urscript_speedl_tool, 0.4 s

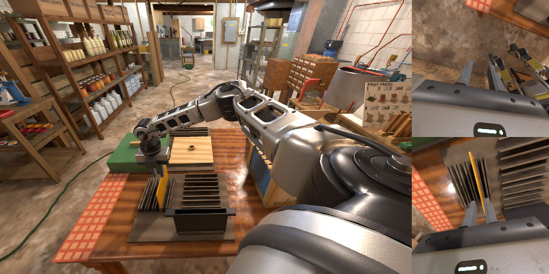R -189 469 405, 0 100 0, 100 0 2, 18. L -398 316 33, 0 100 0, 99 0 11, 34. Base. Head -46 36. Camera 645, 0 58 81, 100 0 0

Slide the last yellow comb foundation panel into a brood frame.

speedl(in_tool([0.000, 0.001, 0.049, 0.00, 0.00, 0.00]), a=5) # right
rq_move(214) # right
speedl(in_tool([0.000, 0.000, 0.000, 0.00, 0.00, 0.00]), a=5) # left
rq_move(177) # left
set_base([0.000, 0.000, 0.000])
set_head([0.00, 0.00])
